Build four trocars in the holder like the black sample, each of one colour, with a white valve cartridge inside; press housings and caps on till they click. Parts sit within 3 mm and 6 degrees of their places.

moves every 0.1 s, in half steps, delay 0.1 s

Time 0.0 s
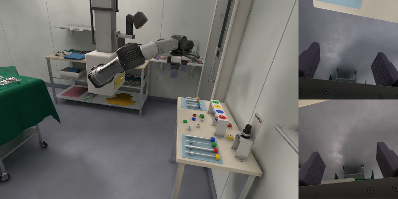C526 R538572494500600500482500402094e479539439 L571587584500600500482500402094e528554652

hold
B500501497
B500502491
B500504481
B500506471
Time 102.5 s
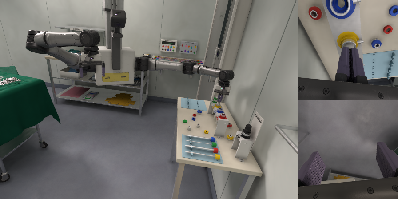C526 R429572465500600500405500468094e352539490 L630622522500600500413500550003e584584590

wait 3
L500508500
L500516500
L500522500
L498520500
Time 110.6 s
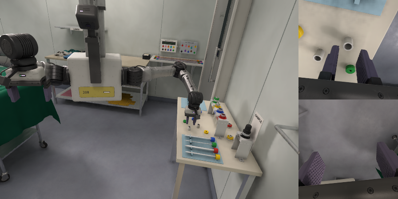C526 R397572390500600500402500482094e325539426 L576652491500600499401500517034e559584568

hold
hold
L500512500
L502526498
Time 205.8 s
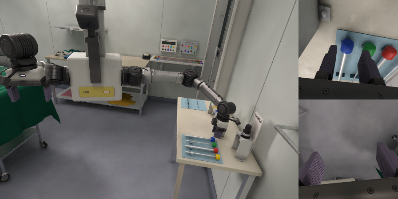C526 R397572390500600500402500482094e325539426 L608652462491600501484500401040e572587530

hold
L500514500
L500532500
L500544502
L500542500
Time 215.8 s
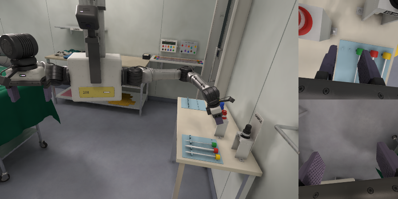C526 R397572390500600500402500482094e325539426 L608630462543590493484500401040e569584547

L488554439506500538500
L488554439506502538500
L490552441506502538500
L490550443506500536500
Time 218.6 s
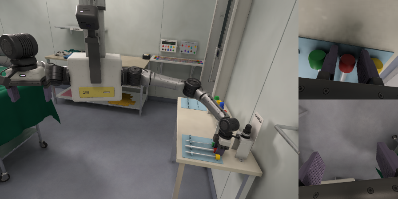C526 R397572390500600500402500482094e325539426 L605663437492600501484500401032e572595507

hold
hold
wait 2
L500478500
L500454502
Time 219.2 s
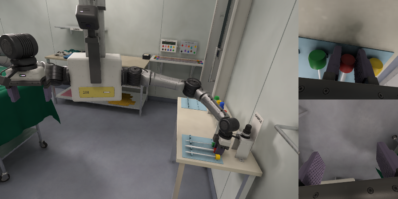C526 R397572390500600500402500482094e325539426 L605663437492600501484500401026e572595507

L505426510499500492500
L510414519496500482500
L515416529495500472500
L517424534495500466500
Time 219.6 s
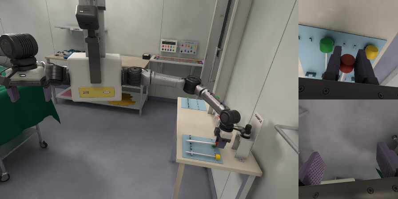C526 R397572390500600500402500482094e325539426 L605650439498600500484500401026e573591513

L520428536494500462500
L520428538494500462500
L520430538494500462500
L520430538494500462500
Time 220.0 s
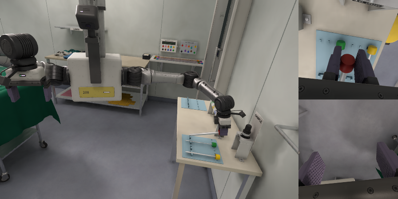C526 R397572390500600500402500482094e325539426 L609634447524597496484500401026e573587526

L520428538494500462500
L520426538494500462500e491498553
Re502504500 L518426538492500463500e489502549
L518428538492500463500e491500547
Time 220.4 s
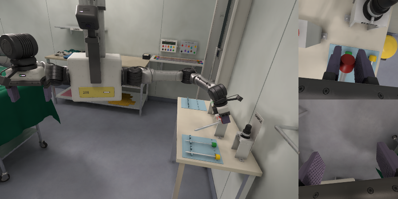C526 R397572390500600500402500482094e325539426 L613620455549587492484500401026e571584538

L518426538494500462500e488496545
L518428538494500462500e488500543
L518426538494500462500
L518424538494500462500
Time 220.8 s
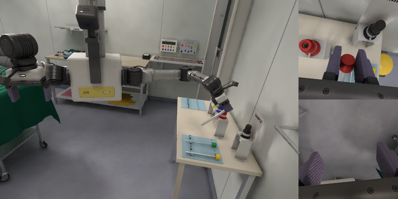C526 R397572390500600500402500482094e325539426 L617604463570570488483500401026e569585547

L518424538494500460500
L518424538494500460500
L516426539492500463500
L516426541492500463500
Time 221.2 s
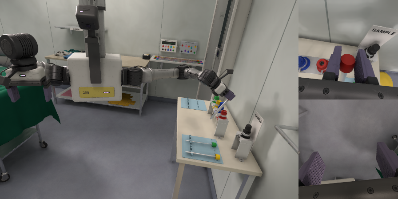C526 R397572390500600500402500482094e325539426 L620589471587548486483500401026e566584556

L516430543494500462500e482506540
L516438545494500462500
L514456545495500468500
L512474541495500474500
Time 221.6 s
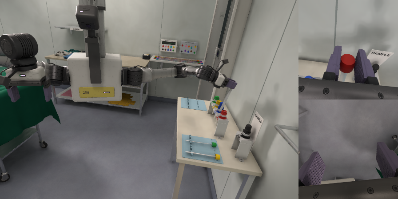C526 R397572390500600500402500482094e325539426 L623576478595526484483500401026e562585564

L509498529496500484500
L506514516497500492500
L503514506500500496500
L500506500
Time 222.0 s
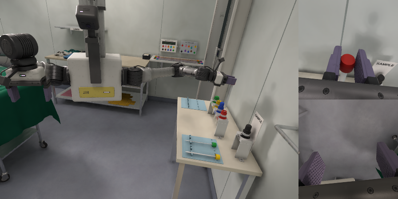C526 R397572391500600500402500482094e325539426 L625573486598509484483500401026e558586570

hold
hold
L502512500
L502526500
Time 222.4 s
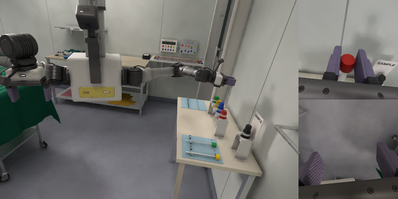C526 R397572390500600500402500482094e325539426 L625574486598509483483500401026e558586570

L500536500498500500500
L500540500
L500550500
L500564500
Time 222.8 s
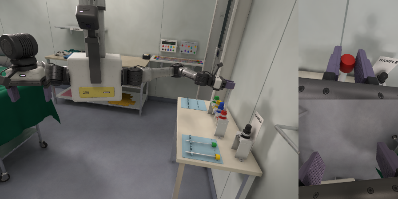C526 R397572390500600500402500482094e325539426 L626580486598508483483499401026e557586571

L500580500
Re500500500 L500588500e500514500
L500592500
L500588500
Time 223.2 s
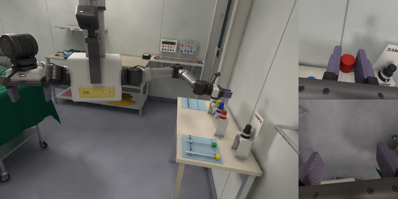C526 R397572390500600500402500482094e325539426 L626596486598508483483499401026e557588572

L500580500
L500566500
L500550500
L500534500
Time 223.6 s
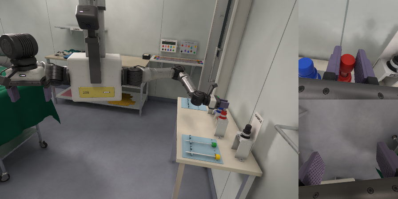C526 R397572390500600500402500482094e325539426 L625612486598508483483499401026e558589570

L500516500
hold
hold
L500502500500500500518
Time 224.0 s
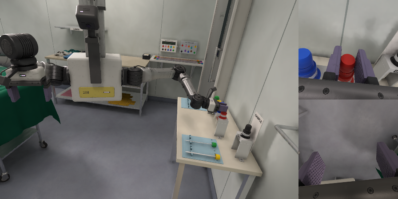C526 R397572390500600500402500482094e325539426 L625617486598508483483499401026e559589569

hold
hold
hold
hold
hold
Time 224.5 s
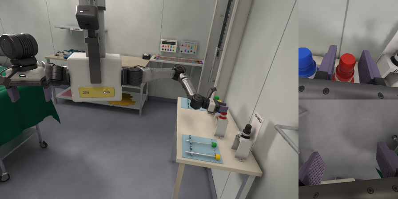C526 R397572390500600500402500482094e325539426 L625617486598508483483499401044e559589569

hold
hold
L478498500500500504496
L454500501503500508500
L439508492504500520500
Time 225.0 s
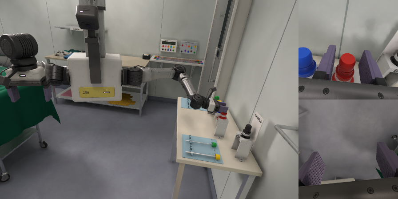C526 R397572390500600500402500482094e325539426 L624617486598509483483499401044e559589569

L438514480505500530500
L445518467508500537500
L454522460508500539500e517506470
L463526455508500539500
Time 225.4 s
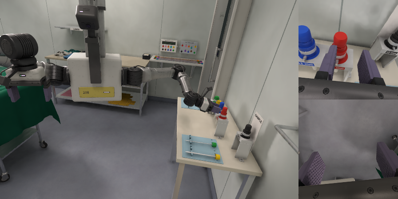C526 R397572390500600500402500482094e325539426 L612619482595528484483500401040e559588569

L473530450506500540500
L485532447506500540500
L490534443508500539500
L494534440508500539500
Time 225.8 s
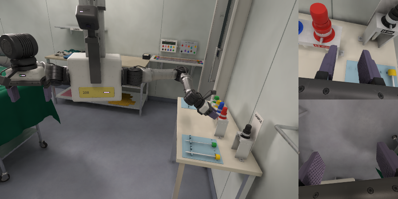C526 R397572390500600500402500482094e325539426 L606625472583554486483500401040e564589560

L496536440506500540500
L496536440506500540500
L496536440506500540500
L496534438506500540500
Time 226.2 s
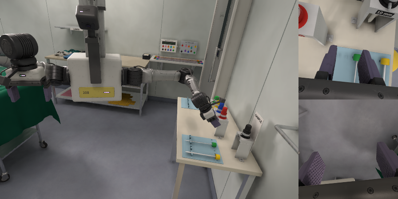C526 R397572390500600500402500482094e325539426 L605632460565576489484500401040e569588546

L496534440506500540500
L496534440506500540500
L496534440506500538500
L494532440506500538500
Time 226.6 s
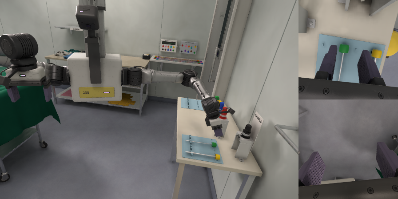C526 R397572390500600500402500482094e325539426 L604640448541591493484500401040e572587531

L494532440506500540500
L494530440506500540500
L494528442506502538500e495498412
L495526450505502532500
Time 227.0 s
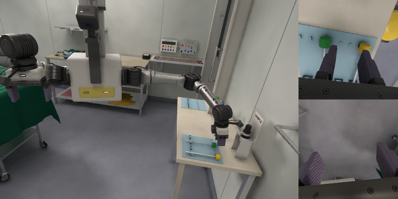C526 R397572390500600500402500482094e325539426 L603646435514599497484500401040e573587513

L496520458505500526500
L497518472504500520500
L496510480501500514500
L499506490
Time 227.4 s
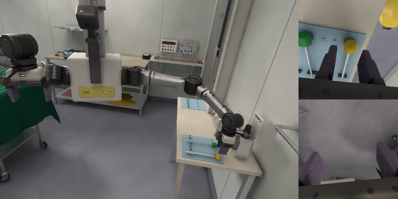C526 R397572390500600500402500482094e325539426 L602651426494600501483500401040e571588498

L500502496500500502500
hold
hold
L500514502
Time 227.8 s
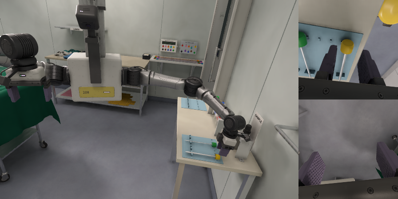C526 R397572390500600500402500482094e325539426 L602652425491600501483499401040e570589496

L502532502
L500544502502500500500
L498542500
L500536500
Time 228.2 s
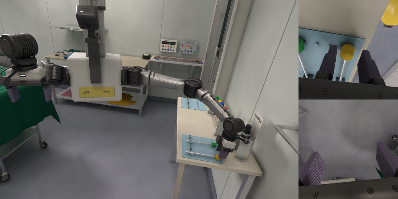C526 R397572390500600500402500482094e325539426 L602656425491600501483500401040e570591495

L500528500
hold
L500504500
hold
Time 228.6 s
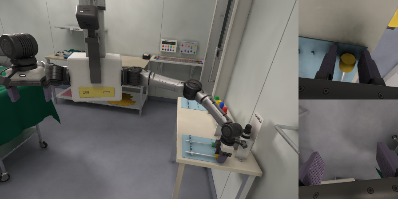C526 R397572390500600500402500482094e325539426 L602663425491600502483500401040e569593493

hold
L500500500500500500460
hold
hold
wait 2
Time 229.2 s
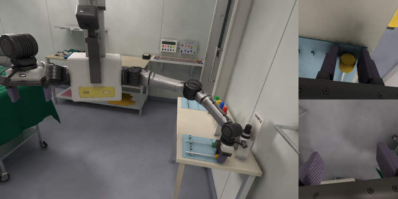C526 R397572390500600500402500482094e325539426 L602663425491600502483500401033e569593493

hold
hold
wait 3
L500478500
L500452504500500498500
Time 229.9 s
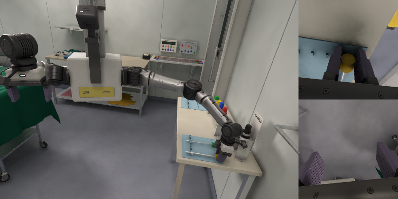C526 R397572390500600500402500482094e325539426 L602663425491600502483500401025e569593493

L508428517499498490500
L514418537500496482500
L520420560501496474500
L526428576501494466500
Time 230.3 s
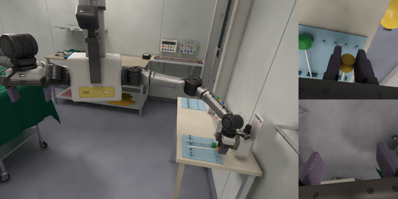C526 R397572390500600500402500482094e325539426 L604650429498600501484501401025e571588501

L528434584500492462500
L527434586500492462500
L526434584500494462500
L528434582500494462500
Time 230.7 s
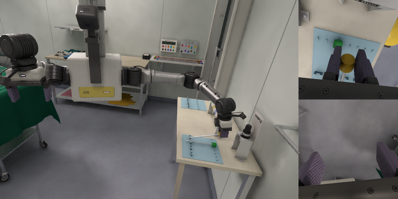C526 R397572390500600500402500482094e325539426 L609635445524597502490504401025e573586522

L528432582502494462500
Re502500500 L528432584502492462500e485516576
L526430584500492462500
L526432584500492462500
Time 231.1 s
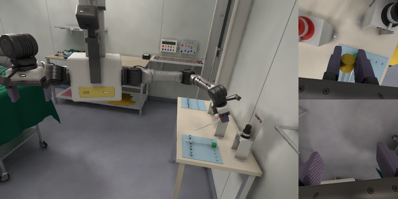C526 R397572390500600500402500482094e325539426 L614621462549587504496507400025e571587539

L526430584500492462500
L526430584500494460500
L526430584500494460500e472518565
L524430584502492462500
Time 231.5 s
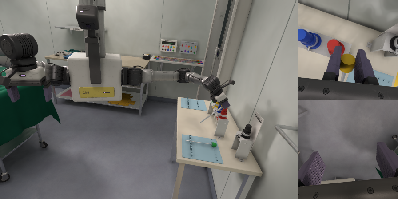C526 R397572390500600500402500482094e325539426 L620607479571570507503507400025e566590554

L524428582500492462500
L524428582500492460500
L524428584500494460500
L524428584500494460500
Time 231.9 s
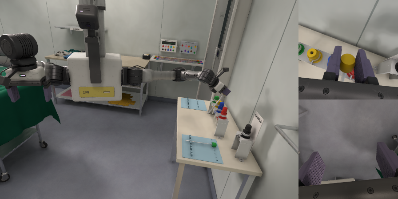C526 R397572390500600500402500482094e325539426 L625592497587548511510505401025e560593566

L522428582500494462500
L520432578500492464500e466512546
L517440571501494468500e471512535
L516454559501494472500e476514526
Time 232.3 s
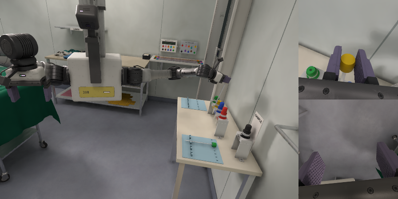C526 R397572390500600500402500482094e325539426 L629577514596523515515502401025e553594577

L510482537500496482500e482508520
L504508518499498492500
hold
L500506502500500498500
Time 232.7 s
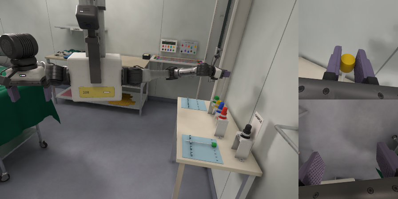C526 R397572390500600500402500482094e325539426 L631573522598510518518500402025e549596581

hold
hold
L502512500
L502526500500500502500
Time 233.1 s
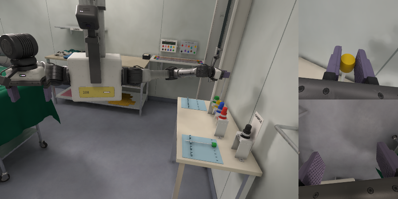C526 R397572390500600500402500482094e325539426 L631573523598509518518500402025e548596582

L500536500
L498540500
L500552500
L500566498
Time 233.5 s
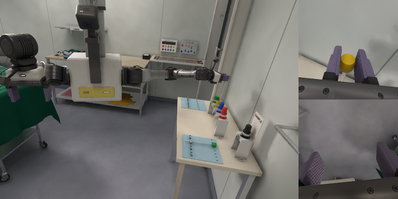C526 R397572390500600500402500482094e325539426 L631580523598509518518500402025e547598583

L500578500
L500586500
L500592500
L500590500e494528499
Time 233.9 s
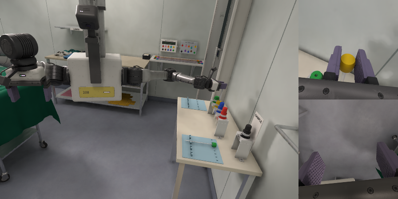C526 R397572390500600500402500482094e325539426 L631593523598509518518500402025e545601584

L500582500
L500568500
L500550500
L500534500
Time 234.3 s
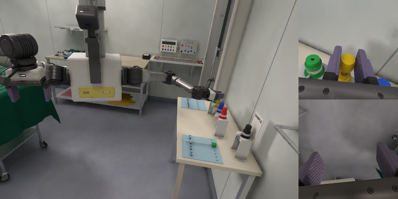C526 R397572390500600500402500482094e325539426 L631612522598509518518500402025e544605584

L500518500
hold
hold
L500500500500500500518
hold
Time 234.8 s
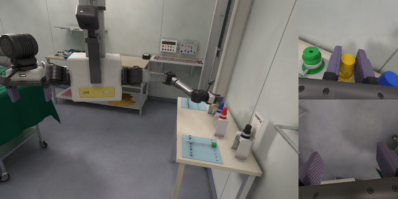C526 R397572390500600500402500482094e325539426 L631617522598509518518500402025e544606584

hold
hold
hold
hold
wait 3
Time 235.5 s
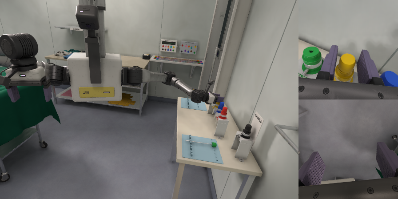C526 R397572390500600500402500482094e325539426 L631617522598509518518500402041e544606584

hold
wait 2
L483488496500500502496
L467480489501502506500
L448486477498504516500
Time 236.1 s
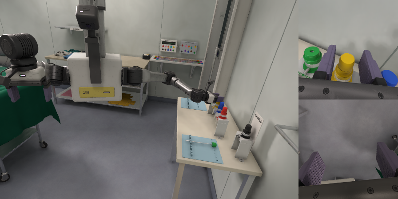C526 R397572390500600500402500482094e325539426 L630616522598510518518500402043e544606584

L436498466497506526500
L431508456497506532500
L431512455496508537500
L429514453496508537500
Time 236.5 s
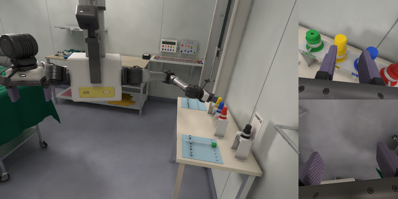C526 R397572390500600500402500482094e325539426 L616615515595529514514501401039e543604585

L431514455496508537500e515504485
L437516452498508538500e522506476
L445518449498508538500e527504469
L457522446498506536500e533500465
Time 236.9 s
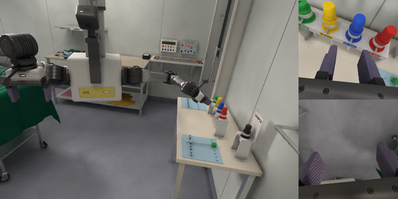C526 R397572390500600500402500482094e325539426 L603618505585553507507501400039e546605582

L468528443498506536500e536500458
L482534441500508538500
L494536438500508538500
L506538435502508538500
